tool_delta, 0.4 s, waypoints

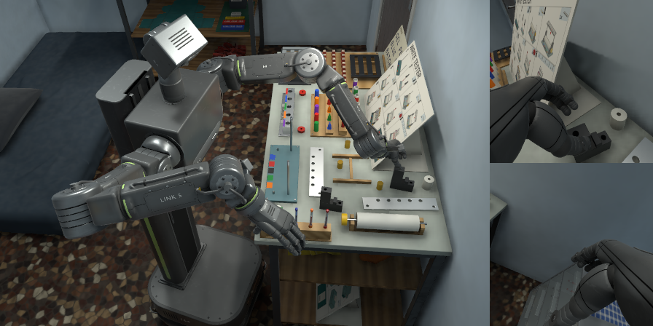R 14 800 537, 0 100 0, 93 0 -36, 81, tips 13 -10 103, 18 89 104, 3 90 105, -11 90 102, -24 88 86. L 425 1065 982, 49 85 -18, -34 0 -94, 39, tips 13 -14 104, 20 -65 106, 5 -65 105, -8 -34 55, -18 -33 50. Base. Camera 1190, -5 72 69, 100 7 0

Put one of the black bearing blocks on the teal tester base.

R500500500500500500500 L481497533501500499501t500499500i500501500m500501500r500500500l500500499 B500500500
